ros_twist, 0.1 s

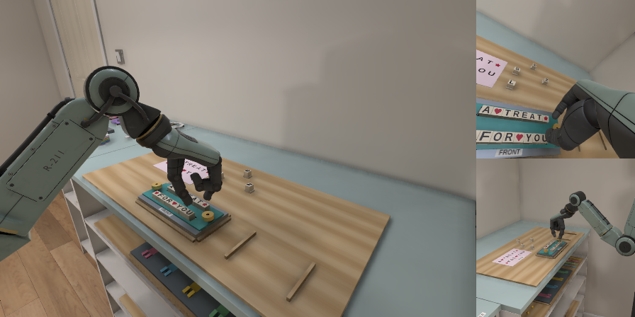R 425 332 935, 0 1 -100, 87 49 1, 11, tips 19 35 149, 21 77 150, 8 52 89, -13 48 79. Base. Camera 558 -117 1220, -9 91 -40, 100 10 -1

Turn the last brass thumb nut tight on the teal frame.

twist: {linear: {x: -0.200, y: 0.150, z: -0.003}, angular: {x: 0.08, y: -0.01, z: 0.67}}
gripper: {position: 0.010}
thumb: {thumb_x: 0.000, thumb_y: 0.000, thumb_z: 0.000}
index: {index_x: 0.000, index_y: 0.000, index_z: 0.000}
middle: {middle_x: 0.000, middle_y: 0.000, middle_z: 0.000}
ring: {ring_x: 0.000, ring_y: 0.000, ring_z: 0.000}
cmd_vel: {linear: {x: 0.000, y: 0.000}, angular: {z: 0.00}}
